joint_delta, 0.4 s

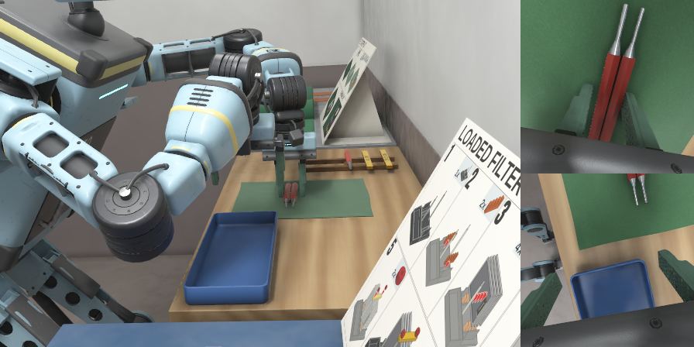R joints 91 35 -47 118 84 -103 -17, 448 -112 98, -1 35 -94, 100 0 -1, 110. L joints 127 20 -104 94 -86 77 -17, 517 61 13, 1 -1 -100, -100 -1 -1, 34. Torso joints 333. Base. Camera 598 -1193 413, -11 96 -27, 99 10 -6

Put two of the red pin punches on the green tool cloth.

L504502502501504504498499 B500500500
